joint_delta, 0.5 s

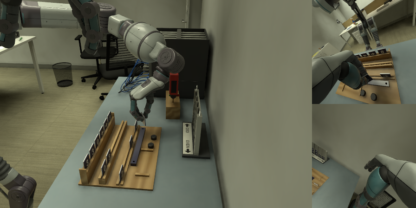R joints 16 124 23 119 102 -57 45, 605 -339 1339, 0 0 -100, 100 0 0, 119, tips 21 -14 152, 30 130 154, 6 130 155. L joints 105 36 -100 80 122 -88 -112, 679 155 910, 0 0 -100, 87 49 0, 0, tips 21 -47 153, 30 -67 155, 6 -69 154. Torso joints 489. Base. Camera 808 -720 1433, -7 88 -47, 100 8 0

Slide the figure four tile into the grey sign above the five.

R497500499501499501501500t500500500 L509529520495533591652499t502486495i499509497m500505497 T501 B500500500
